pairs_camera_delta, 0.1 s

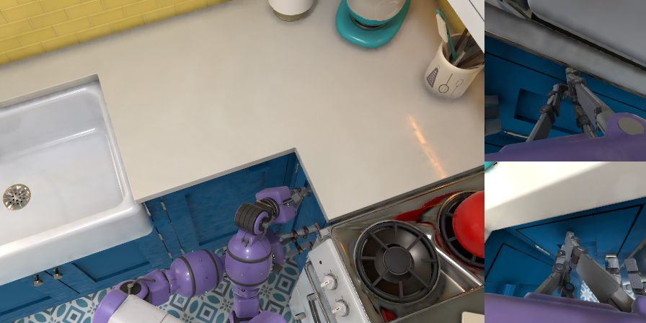R 171 86 1489, 60 -24 77, 25 96 11, 0. L 209 219 1561, 94 -31 14, 20 83 53, 17. Camera 2206, 0 -42 -91

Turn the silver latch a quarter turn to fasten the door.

R: position x=+5 y=-2 z=+1 rotation rx=+0.0 ry=+0.1 rz=-0.1 | L: rotation rx=+0.1 ry=+0.1 rz=+0.0 grip=+16
